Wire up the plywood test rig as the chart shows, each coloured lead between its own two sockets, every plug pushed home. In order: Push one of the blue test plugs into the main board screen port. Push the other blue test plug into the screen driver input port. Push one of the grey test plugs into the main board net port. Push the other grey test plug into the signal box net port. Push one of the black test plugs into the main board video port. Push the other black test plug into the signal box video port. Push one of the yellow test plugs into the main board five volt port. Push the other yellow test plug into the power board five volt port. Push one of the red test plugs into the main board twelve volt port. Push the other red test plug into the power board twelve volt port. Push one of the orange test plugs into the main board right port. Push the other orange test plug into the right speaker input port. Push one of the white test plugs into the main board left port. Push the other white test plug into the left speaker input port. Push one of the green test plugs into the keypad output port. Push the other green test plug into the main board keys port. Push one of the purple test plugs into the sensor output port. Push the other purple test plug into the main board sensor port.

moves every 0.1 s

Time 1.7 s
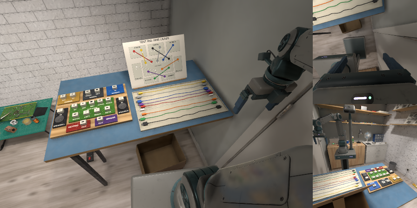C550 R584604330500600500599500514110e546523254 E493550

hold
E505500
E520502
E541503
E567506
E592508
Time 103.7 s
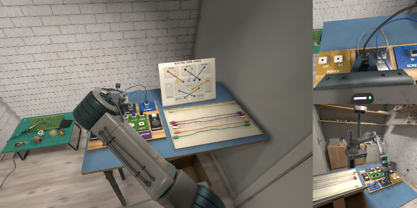C543 R442673431488581557598500520020e459578325 E484543

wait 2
R499509499
R499507499
hold
R499506498
R499505498
R498505498
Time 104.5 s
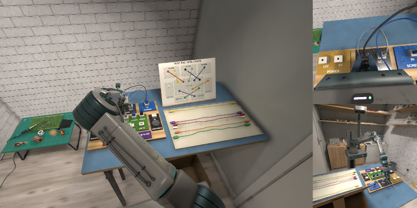C543 R442673431488582556598500520020e460578325 E484543

R498505499
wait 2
R499505500
hold
R500504499
hold
R501505499
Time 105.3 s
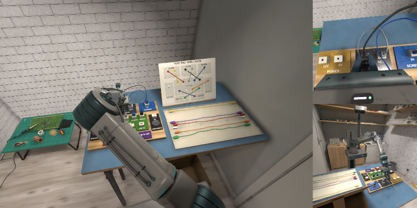C543 R442673431488582556598500521020e460578325 E484543

R501505498
R501504497
hold
R500505496
hold
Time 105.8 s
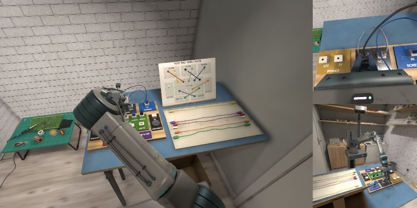C543 R442673431488582556598501521020e460578325 E484543

R499505497
hold
R498505498
R497505498
hold
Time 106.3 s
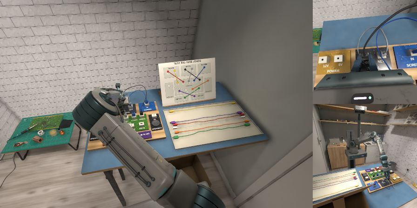C543 R442673431488582556598500520020e459578325 E484543

R496505499
R496505501
hold
R497505502
hold
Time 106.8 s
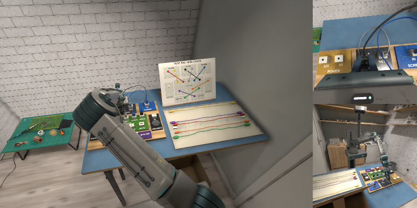C543 R441674431488583555598500520020e459579325 E484543

R499503500
R499504499499500500500
R499505499498500500500
R499507499497500500500
R500508499497500500500
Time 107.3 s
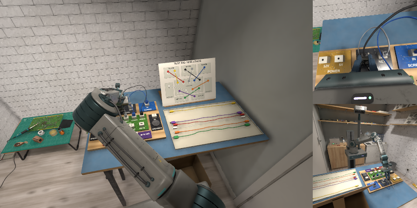C543 R441674431488583554598501520020e459580325 E484543

R500509498497500500500
R499509498
R499510498497500501500
R499511498
R499512498
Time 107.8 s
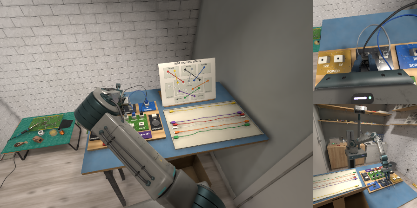C543 R441676431487584553598502520020e459580326 E484543

hold
R499509498
R500510498
R500512498
hold
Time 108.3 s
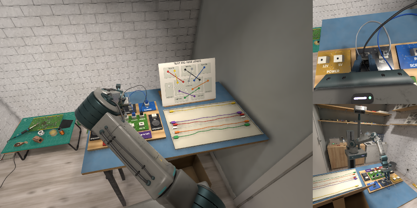C543 R441676431487583554598502520020e459580327 E484543

R500501501500500500500
hold
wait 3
R500500500
hold
hold
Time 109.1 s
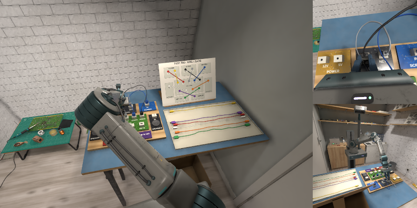C543 R442676431487583554598502520020e460579326 E484543

hold
R500500500500500500510
hold
hold
hold
R500499500
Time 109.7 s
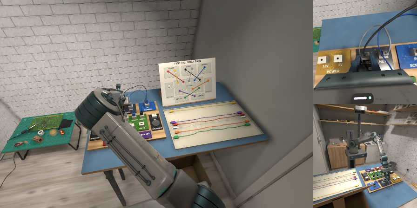C543 R442676431487583554598502520030e460579326 E484543

R501491498499501500500
R502481495498501501500
R506467491497503503500
R511459489495505504487
R518465491491508506500
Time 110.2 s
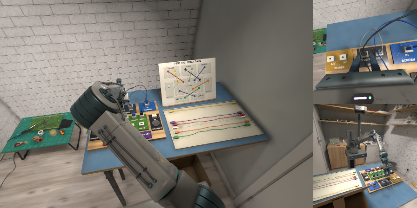C543 R444663428486585551599506516017e462571321 E484543

R526479496488510507500
R531490500487511508500
R531494501487511508500e517496516
R530496500487511509500e517498517
R529497501487511509500
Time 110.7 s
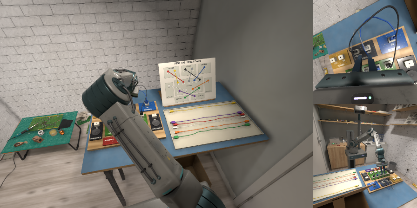C543 R458656427482592534598521494017e471566327 E484543

R530497501487511509500
R530496501487511508500
R529497501487511508500
R529498501487511509500
R529500501487511509500
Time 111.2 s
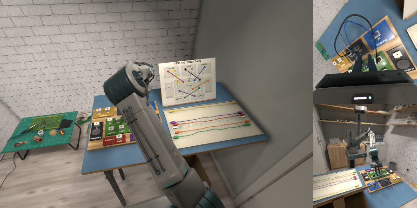C543 R474655428473595516590531468017e482566337 E484543

R530500501487511509500
R529501501487511509500e522511521
R530503501487511509500
R529504501487511508500
R529505502487511508500
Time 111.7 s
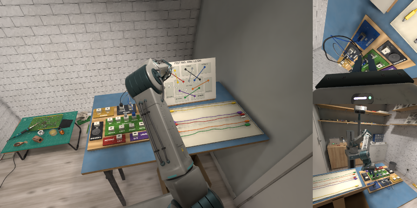C543 R489655428460592500575533444017e494571348 E484543

R529506502487511509500
R530507502487511509500
R529508502488511509500
R528510502488511508500
R528510502487511509500
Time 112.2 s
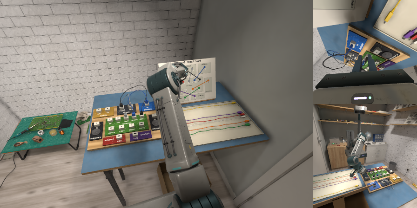C543 R503658430447584490559529425017e510579358 E484543

R528511502487511509500
R529512502487511509500
R528511502487511509500e532529513
R528511503487511508500
R528512503488511508500
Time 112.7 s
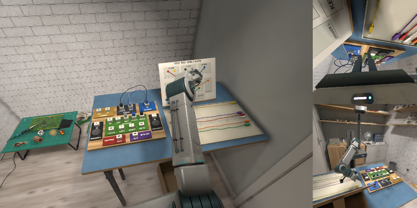C543 R519665431431570483537514408017e527594365 E484543

R527516503488511509500
R526520502488510508500
R518524502491508506500
R509526501494506504500
R501523500
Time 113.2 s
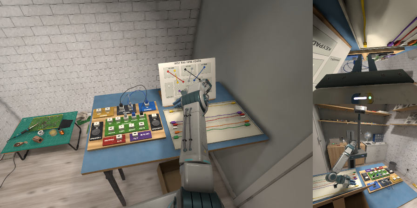C543 R530674432421559483522501402017e543611367 E484543

R499519500499501501500
R498512500
R499507499
R500502500
hold
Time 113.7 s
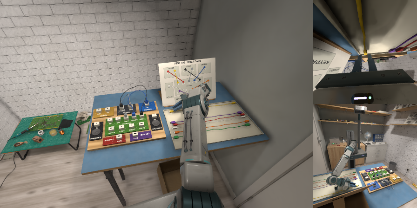C543 R530681432420557483520499402017e544615367 E484543

hold
R500500500
R498501498
R497502497
R496502497
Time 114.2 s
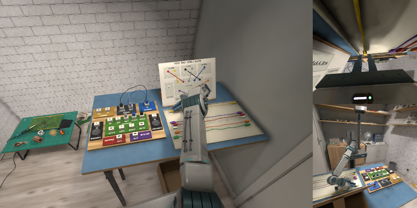C543 R529682432420557484520500402017e543614367 E484543

R496502498
R495502498501500500500
R495503498
R495503499
R496503499
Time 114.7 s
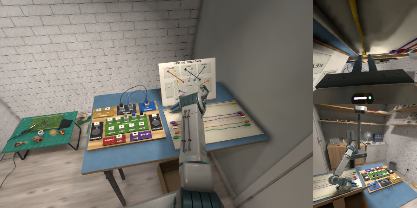C543 R527683431420558484520501402017e541613368 E484543

R497503499
R497504499
R498505500
R499505500
R500505500
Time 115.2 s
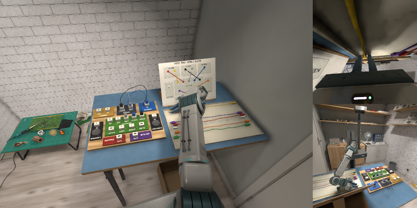C543 R526686431420557484520501402017e540613368 E484543

R500505500
R500500500
hold
hold
hold
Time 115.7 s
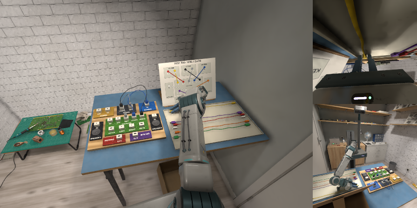C543 R525685431420557484520500402017e540614368 E484543

hold
hold
R500500500500500500483
hold
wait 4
R499489499501499499500
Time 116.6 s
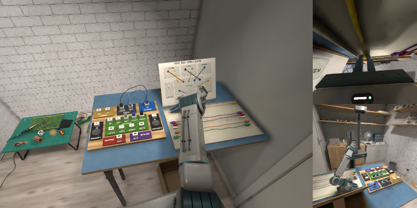C543 R526685431420557484520500402011e540614368 E484543

R498478498503498498500
R491469493506495496500
R483469488509491493500
R477473485512489491500
R474480483513489491500
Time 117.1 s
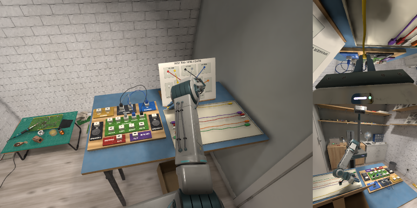C543 R519672426427566484531511406011e528593365 E484543

R474484482513489491500e459459484
R474484482512488491500e460463481
R474484483512488491500e463466479
R475484483512489491500
R475485484512489491500
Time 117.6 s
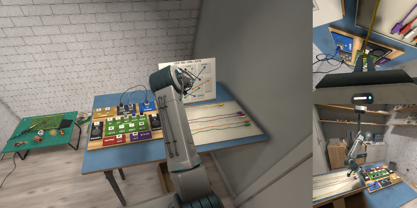C543 R506664417441580488551525418011e508573355 E484543

R474484484513489491500
R474485484513489491500
R473486484512489491500
R472488486512489491500
R471489488512489491500e475480468
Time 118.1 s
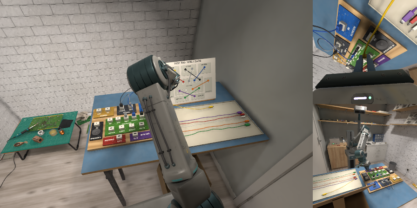C543 R492657409456590498571533437011e495558339 E484543

R469490488513489491500e476483468
R468492489513489491500e478484468
R468494490513489491500e481487470
R468495492512489491500e482490471
R467497493512489491500e482493473
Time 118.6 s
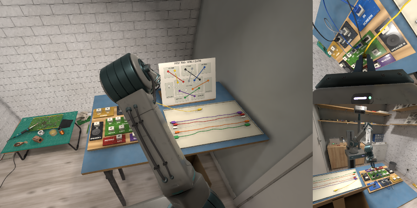C543 R475653403470595512586532461011e484550322 E484543

R466498493513489491500e481495474
R465500494513489492500
R465500495513489492500
R465501496513489491500
R465501495513490491500
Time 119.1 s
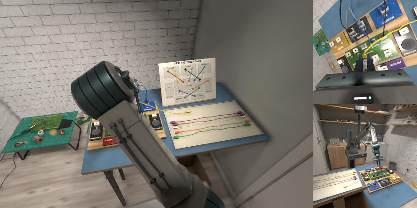C543 R457653400481594529596524487011e475549310 E484543

R464500495513490491500
R464500496513489491500
R464501496513489492500
R464504497513489492500
R465512499512490492500
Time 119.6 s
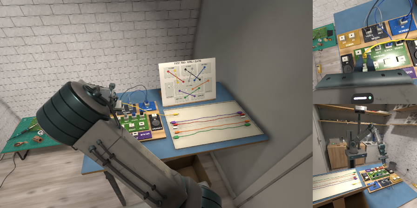C543 R438654397487587548599509510011e463554298 E484543

R468522503511491492500
R478531509508493495500
R489533513504496498500
R497526513
R499518510500500500500e495514512
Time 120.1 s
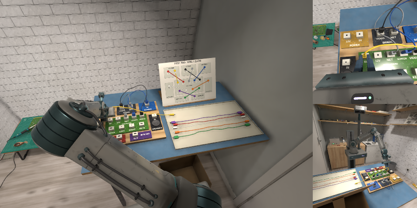C543 R428667401489582556598499520011e454567301 E484543

R499509506
R500505503
hold
hold
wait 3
R501501500
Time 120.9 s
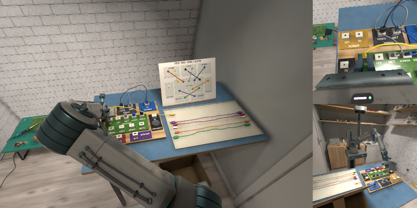C543 R428671403489582556598500520011e453569303 E484543

R501503500
R501505500499499500500
R501506500
R500505500
R500505499
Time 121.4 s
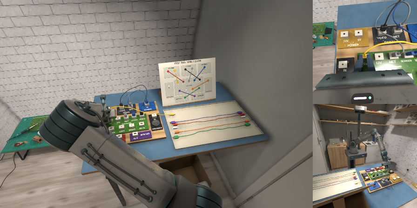C543 R428673403488582556598500521011e454569305 E484543

R500505500
R501506500
R501507500
R500509500
R500510500
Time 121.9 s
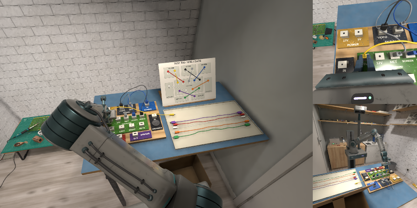C543 R428674404488582556598500521011e454570306 E484543

R500511500
R500512500
R500510500
R500501500499500500500
hold
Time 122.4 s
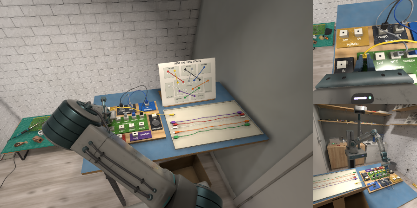C543 R428676404488581557598500521011e454570307 E484543

hold
hold
hold
hold
hold
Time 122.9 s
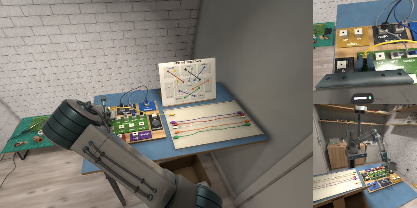C543 R428676403488582556598500521011e454570307 E484543

hold
hold
hold
hold
hold
